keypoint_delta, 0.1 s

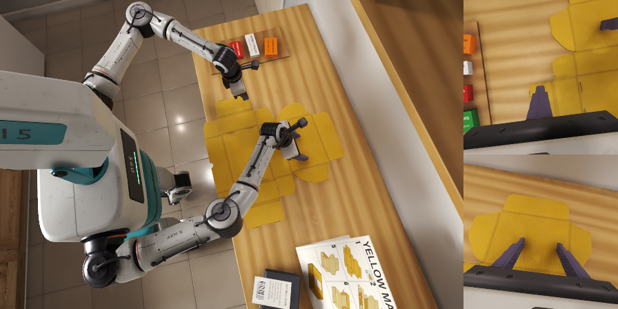R 193 972 352, 49 86 12, 24 0 -97, 84. L -17 940 564, 22 97 6, 22 1 -98, 0. Base. Camera 1852, -7 94 32, 100 8 0

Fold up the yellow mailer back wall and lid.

R503513499500500500500500500 L548500499518495506515494514 B500500500
